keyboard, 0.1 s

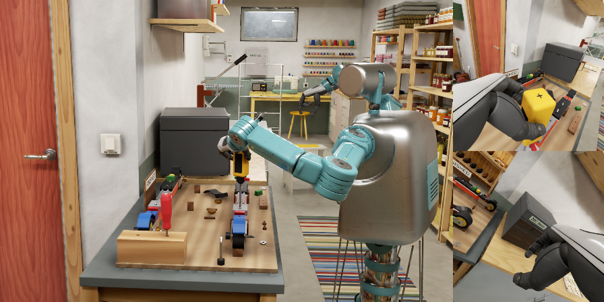R 365 277 2135, -17 98 6, -93 -18 31, 21, tips 15 22 125, 15 72 126, 6 44 74. L 46 339 1495, 40 65 65, 85 0 -53, 37, tips 17 -17 125, 24 -69 125, 7 -69 125. Base. Camera 1495, 0 21 98, 100 -1 0

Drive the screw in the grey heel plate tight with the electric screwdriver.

L> x15
